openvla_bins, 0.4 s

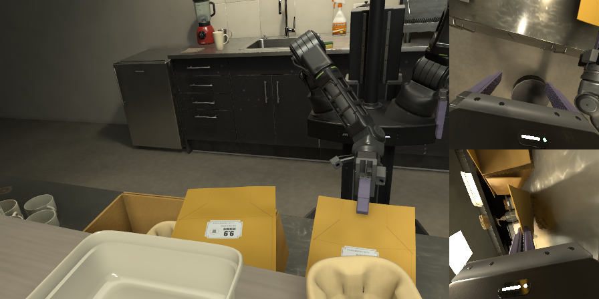R 309 138 807, -33 65 -69, 20 76 62, 2. L 578 -37 852, 11 89 44, -92 -7 38, 110. Camera 1433, -11 -89 -43

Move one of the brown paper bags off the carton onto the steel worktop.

136 150 152 183 134 106 1 128 128 128 128 128 128 255
